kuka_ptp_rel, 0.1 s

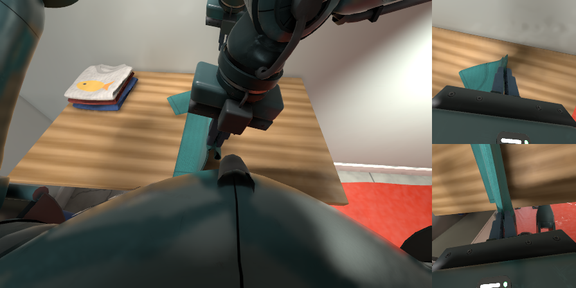R joints 125 22 -98 126 -62 61 -82, 269 21 938, 0 26 -97, 2 -97 -26, 5. L joints 115 1 -116 59 -76 77 -127, 611 27 937, 34 14 -93, 1 -99 -15, 5. Torso joints 256. Base. Head 5 56. Camera 100 6 1171, 56 5 -83, 9 -100 0

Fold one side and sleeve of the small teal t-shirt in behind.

R: PTP_REL {A1 0.67, A2 -1.36, A3 0.02, A4 -1.12, A5 0.87, A6 -1.24, A7 0.15}
R: GRIP(6.2)
L: PTP_REL {A1 0.65, A2 1.72, A3 -0.05, A4 1.60, A5 -0.11, A6 -0.07, A7 -0.24}
L: GRIP(6.9)
